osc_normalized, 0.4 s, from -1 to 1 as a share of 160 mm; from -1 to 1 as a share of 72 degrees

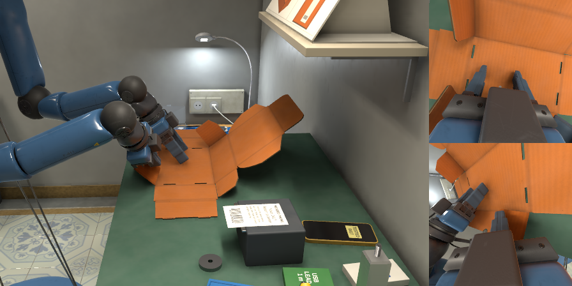R 483 -33 50, 27 61 -74, 2 -77 -63, 0. L 552 81 20, 57 1 -82, 2 -100 0, 60. Base. Camera 562 -1061 542, 7 92 -40, 100 -7 1

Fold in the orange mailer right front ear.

[0.436, -0.387, 0.169, 0.030, 0.010, 0.006, 1.00, 0.000, 0.000, 0.000, 0.000, 0.000, 0.000, -0.27, 0.000, 0.000, 0.000]
